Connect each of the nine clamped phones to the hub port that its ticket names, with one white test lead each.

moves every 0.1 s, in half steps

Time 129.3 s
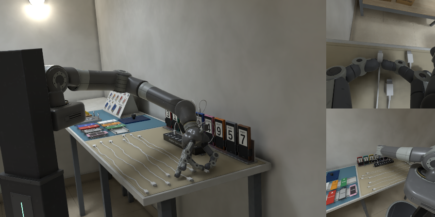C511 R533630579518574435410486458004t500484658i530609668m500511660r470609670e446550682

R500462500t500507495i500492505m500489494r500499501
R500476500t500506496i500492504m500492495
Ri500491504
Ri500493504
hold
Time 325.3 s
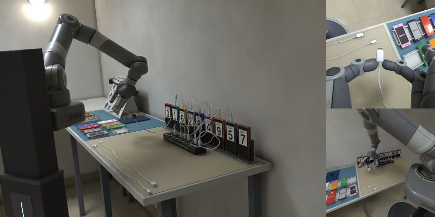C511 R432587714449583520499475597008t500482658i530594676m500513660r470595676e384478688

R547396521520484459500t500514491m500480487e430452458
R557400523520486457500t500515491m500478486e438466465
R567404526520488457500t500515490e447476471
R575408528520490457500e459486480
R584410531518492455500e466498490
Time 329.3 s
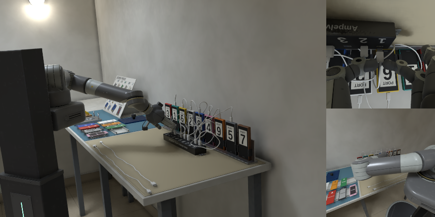C511 R504618709560566545447491584008t500483658i530594677m500514661r470594676e371545705

R498508500t500507496i500501499m500487492
R498508500t500507497m500488493
Rt500508496m500486492
Rt500507497i500499500m500488493r500499501
Rt500508496i500499500m500486492
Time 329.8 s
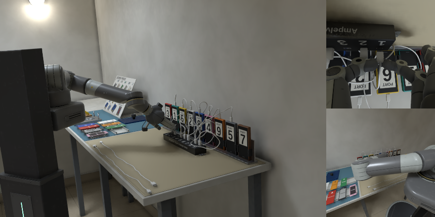C511 R503619709560566545446491584008t500483658i530594676m500514661r470594676e371545705

Rt500509495m500484490
Rt500511494i500501500m500482489r500501500
Rt500512494m500480488r500501499
R502502500500502502500t500513493m500479487
R502502502494504508500e500490502
R502502504485506513500
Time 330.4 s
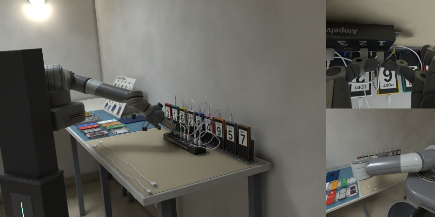C511 R503619709559568543448491585008t500483658i530595676m500514661r470595676e371544705

R502500504483508519500
R504500504481506523500
R504500504479506527500
R504500504479506527500
R504500504479504527500e546466500
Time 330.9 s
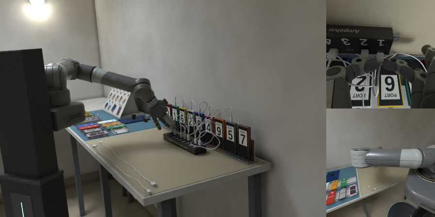C511 R503619709547584528454496589008t500483658i530595676m500514661r470595676e379531706

R502502504479504527500
R504502504479504525500
R504502504481502525500
R504502502481502527500
R504504502482502529500
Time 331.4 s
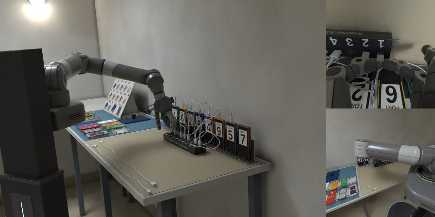C511 R504619709525596509457502590008t500482659i530595676m500514661r470595676e393525705

R504504504484500529500
R504504502487500525500
R502504502493500516500
hold
hold
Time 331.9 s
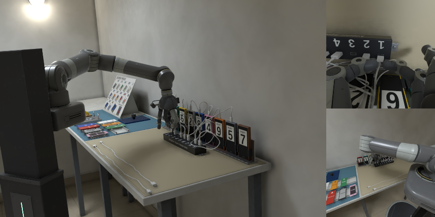C511 R504619709506600498457504590008t500482659i530595676m500513660r470595676e405523703

R498508500t500515491m500478486
R500512500t500517489m500474483
R496518502t500518488
R494522504m500473482
R494526504
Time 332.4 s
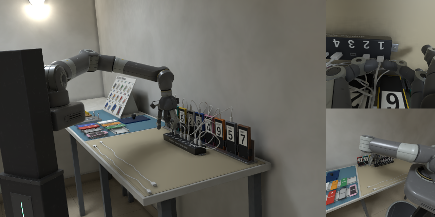C511 R504620709506600498457504590008t500482659i530595676m500513660r470595676e405523703

R496526504
R496530502
R496534502
R498532504
R502528504
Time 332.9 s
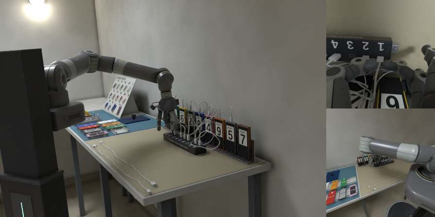C511 R504621709507600498457505590008t500482658i530595676m500513660r470595676e405524703

R500520504
R498514504
R496510502e496510502
R496506502e496508502
Re502496498
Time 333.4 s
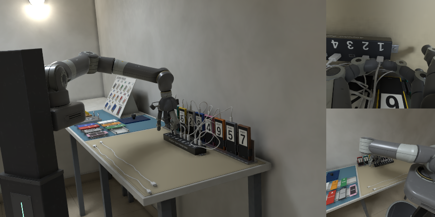C511 R503621709507600497457505590008t500482659i530595676m500513660r470595676e404525703

R498506502
hold
hold
R498504502
R498500502t500514491i500508496m500480487r500508497
R498496502t500505496i500520489m500494495r500520489
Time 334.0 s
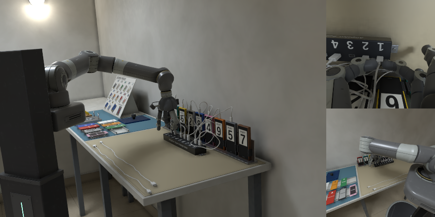C511 R503621709506600498457505590008t500482659i530596676m500512661r470597675e405524703

R498488502t500499498i500520488m500504499r500527483
R498478502t500498499i500516489m500506499r500521485
R500466502i500514489r500512490
R500452500t500497500m500504501
R498440502t500499500r500504496
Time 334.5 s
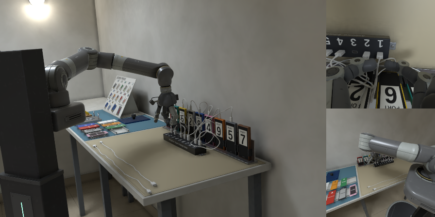C511 R503613710506600499457504590014t500480658i530622659m500518660r470621661e404519702

R498428502r500503497e488464495
R498418502r500503497e490460493
R498412500r500503497e491452489
R496410498r500503497e491452487
R492424496r500503497
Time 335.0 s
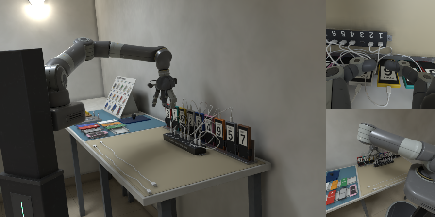C511 R502590710506600499457504590015t500480658i530624657m500518660r470619662e401507700

R486442495r500503497
R486464493498500500500r500503497
R488480493r500503497
hold
R498498500r500505496
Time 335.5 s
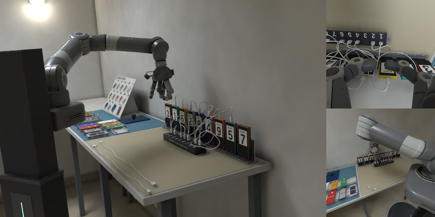C511 R499581708506600498457504590015t500480658i530624657m500518660r470616665e398501699

Rr500506495
hold
Rr500505496
R500492500r500505496e500492500
R500478500r500505496e500478500
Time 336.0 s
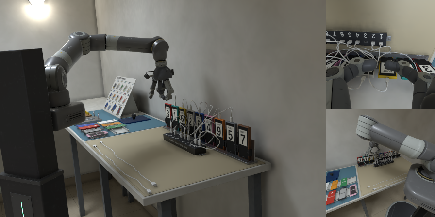C511 R499580708506600498457504590015t500480658i530624657m500518660r470621660e398500699

R500462500r500503497e500464500
R500452500e500454498
R500452500e500456498
R500460500e500462500
R500464500e500464500
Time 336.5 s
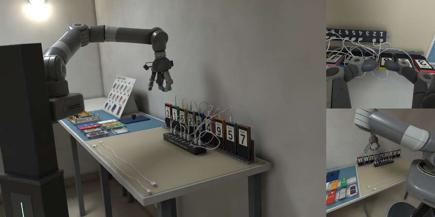C511 R499568708506600498457504590015t500480658i530624657m500518660r470624657e397489698

R500464500e500464500
R500464500e500464500
R500464500e500464500
R500466500e500466500
R500470500e500468502
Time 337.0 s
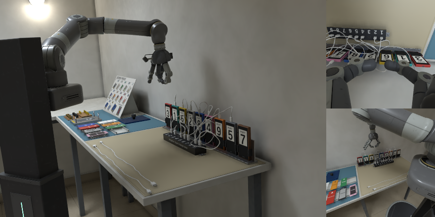C511 R499559709506600498457504590015t500480658i530624657m500518660r470624657e397479698

R500482500e502474504
Re502488502
R500500498
hold
R500496500
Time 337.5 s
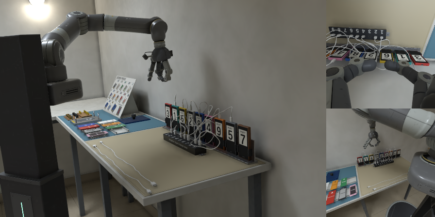C511 R499556708506600498457504590015t500480658i530624657m500518660r470624657e398476699

hold
R488500497
R462500490
R433508486504508504500
R411526487507522510500
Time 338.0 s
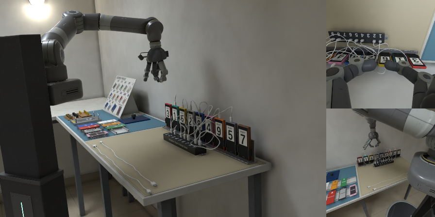C511 R494556707505600499458504590015t500480658i530624657m500518660r470624657e390474699

R406542489509534517500e454484496
R414546491511540523500e472482493
R422546492513542523500e484480491
R426546494515542523500
R426548496515542523500
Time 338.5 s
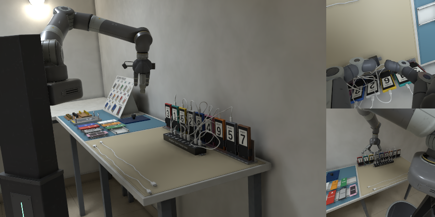C511 R467569705489599513496487599015t500480658i530624657m500518660r470624657e382468697

R428550496513542523500
R428552496513540523500
R430554496515540523500e506488494
R430554496515542523500e508494496
R434556498513542523500e512496499
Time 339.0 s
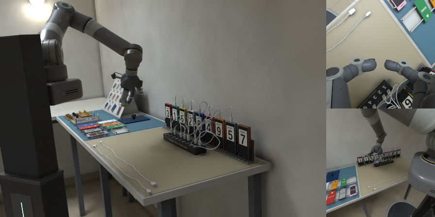C511 R447584705478592533538478590015t500480658i530624657m500518660r470624657e382464695

R436556501513542521500e520498499
R440558505515540521500e528504503
R444560507515540523500e536514508
R443562509513542523500e538522508
R442564507513542521500e540528510
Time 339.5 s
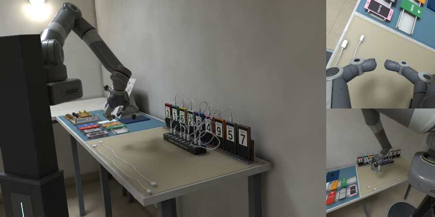C511 R430600707477581553575480563015t500480658i530624657m500518660r470624657e390467696

R434568502513540521500e543542514
R430570494511534517500e539556518
R433568484507520510500e525562521
R443560481504508504500e515562519
R465548488502502502500e509552515
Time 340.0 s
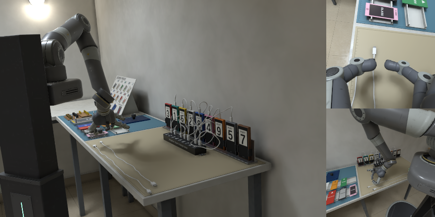C511 R413619706483574565590485541015t500480658i530624657m500518660r470624657e398481701

R484530495e506536508
R494514500
R500504500500500500500
hold
hold
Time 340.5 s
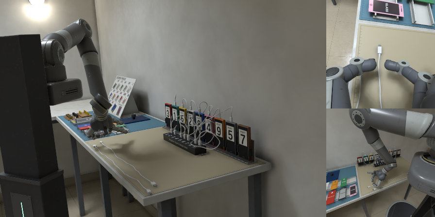C511 R411623705482573566590486540015t500480658i530624657m500518660r470624657e398486702

R498504508
R495514518500502500500
R492530530500506500500
R490542538500508500500e481530509
R493538528500506500500
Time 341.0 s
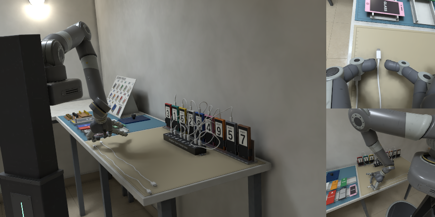C511 R410629711485573566592486537015t500480658i530624657m500518660r470624657e396490703

R493526514500504500500
R500516504
R500510502
R500506502
R500504500
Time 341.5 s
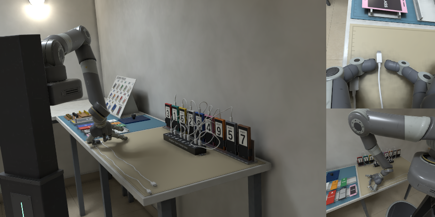C511 R409633713486573566592486535015t500480657i530624657m500518660r470624657e396494704

R500504500
Rt500500501
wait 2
Rt500504501m500496500
hold
Rm500496500
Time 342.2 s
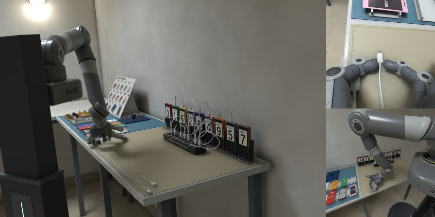C511 R408634713485573566592486535008t500483657i530624657m500515660r470624657e396494704

Rt500503501m500495501
Rt500503501
Rt500500501m500499500
Rt500502498i500498502m500493495r500498502
Rt500506496i500493506m500487491r500493506
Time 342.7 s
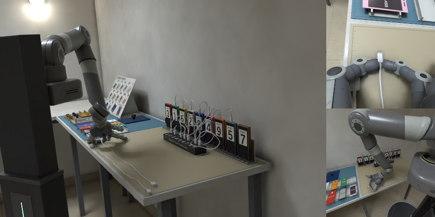C511 R408634713486573566592486535005t500484657i530624658m500513660r470624658e396494704

Rt500510494m500482488
R502502500i500492506r500492506
R502500500t500511494i500492506m500481489r500492506
R502496500i500492506r500492506
R500488500t500512493i500492505r500492506
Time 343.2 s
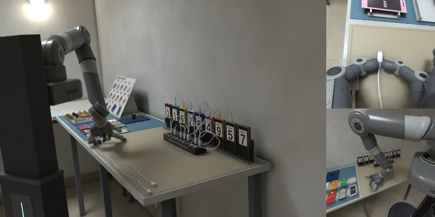C511 R409633713486573566592486535004t500484658i530612667m500512660r470615665e396493704

R498476500i500492505r500492505e490478497
R500468500t500511493i500492505m500484490r500492505
R500464500t500507495i500492505m500489494r500492505
R500470500t500506496i500492505m500492495r500492505
Ri500494503r500492505
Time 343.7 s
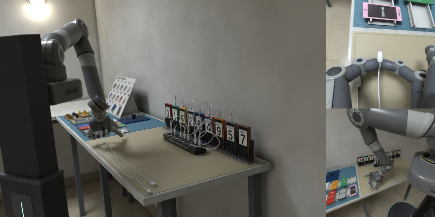C511 R409625713486573566592486535004t500484658i530600675m500512660r470602673e394485702

R500496500i500497501r500494503
Rm500492496
Ri500498500
Ri500497501r500498501
R504488502
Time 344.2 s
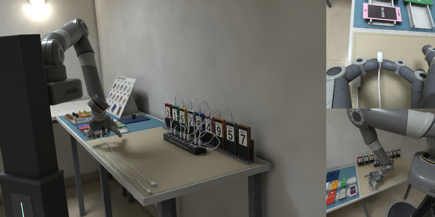C511 R409625713486573566592486535005t500484658i530595676m500512660r470597676e394485702

R510468509e488466491
R523452521500498498500e483450485
R540442538500496496500e487440479
R557432549503490488500e485438477
R571424552505480478500e479442477
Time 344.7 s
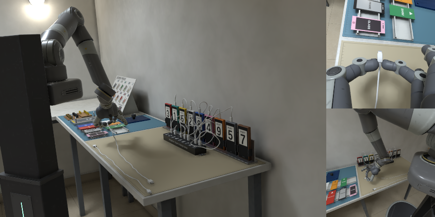C511 R420609722487573567589479541005t500484658i530595676m500512660r470596676e391471698

R576422548506474468500e473452479
R572428538506472462500t500507496m500490495r500499500e467464482
R566434532506474458500t500508495m500488493e461474486
R563438527504476458500t500509494m500486492e454482490
R561444527500478456500t500511493m500484490
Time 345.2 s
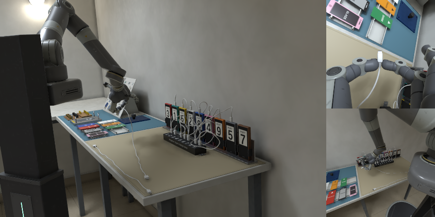C511 R439590732497574567562449559004t500484658i530595676m500512660r470595676e381462693

R561450527496480456500t500512492m500482489
R562454531492484456500t500513492m500481488
R564458535488484453500e438522503
R564464537486484455500e437536509
R562468539484486455500e445544511
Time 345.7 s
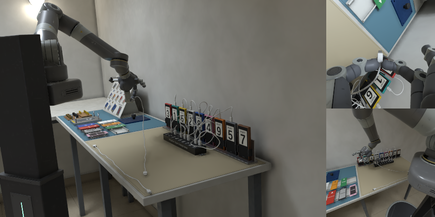C511 R457579741518578560526437574004t500484658i530595676m500512660r470595676e367465693

R564472537482486455500e449550513
R562476537480486457500e457558516
R558480537478486459500e463564516
R556482537476486459500e469568516
R556488535474484459500e477574517
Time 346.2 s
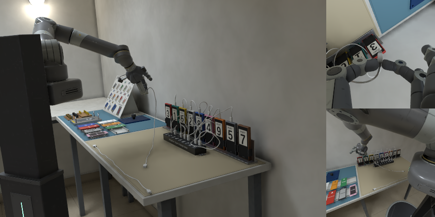C511 R474572751540578548491452587004t500484658i530594676m500512660r470595676e357480698

R556492535474484461500e485578517
R556498535474484461500
R556502533474484461500
R558510533474484463500
R560520535472484464500e519592513
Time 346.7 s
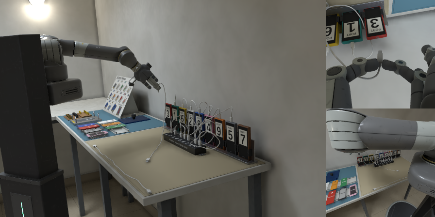C511 R490572760560571536464484592004t500484658i530594676m500512660r470595676e357501702

R558538533476486469500
R555558529483488477500
R539562518493492488500
R522558507498498496500e524550501
R508544500
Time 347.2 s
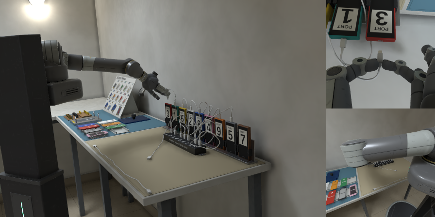C511 R501585766568566533456500590004t500484658i530594676m500512660r470595676e365520704

R502528498t500511492m500485491r500499500
R502514498t500507495i500498501m500490495r500498501
Rt500506496i500499501m500492496
Rr500499500
Rr500501500
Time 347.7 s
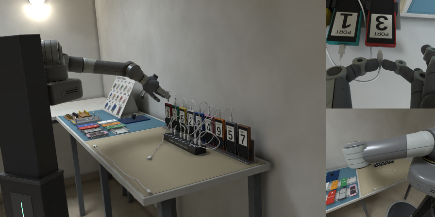C511 R501588766568566533456500590004t500484658i530594677m500512661r470593677e366522704

Ri500500499
R500504498502496502500
R502506498504494502500
R504506498506492502500
R502506500506490504500
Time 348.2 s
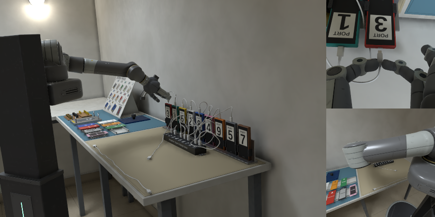C511 R502589766565566539452496587004t500484658i530594676m500512661r470595677e367522704

R502506500506492504500
R500506500
R498506500500500500500
R498506500
hold
